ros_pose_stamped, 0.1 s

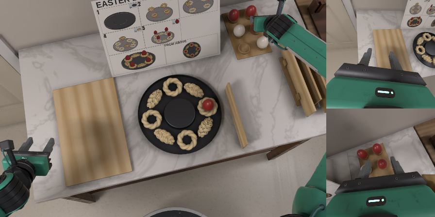R 703 -674 98, 62 -25 -74, -38 -93 0, 59. L 574 177 208, 65 -34 -68, -47 -88 0, 52. Base. Camera 227 -62 1149, 29 -13 -95, -43 -90 -1
right_pose: {position: {x: 0.7034, y: -0.6744, z: 0.0984}, orientation: {x: 0.915, y: -0.180, z: 0.355, w: 0.067}}
right_gripper: {position: 0.0588}
left_pose: {position: {x: 0.5744, y: 0.1769, z: 0.2076}, orientation: {x: 0.890, y: -0.221, z: 0.388, w: 0.094}}
left_gripper: {position: 0.0523}
base: {forward: 0.0000, left: 0.0000, turn_left: 0.000}

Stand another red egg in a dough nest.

right_pose: {position: {x: 0.7048, y: -0.6744, z: 0.0858}, orientation: {x: 0.915, y: -0.180, z: 0.355, w: 0.067}}
left_pose: {position: {x: 0.5746, y: 0.1769, z: 0.2075}, orientation: {x: 0.890, y: -0.220, z: 0.388, w: 0.095}}
base: {forward: 0.0001, left: 0.0000, turn_left: 0.000}
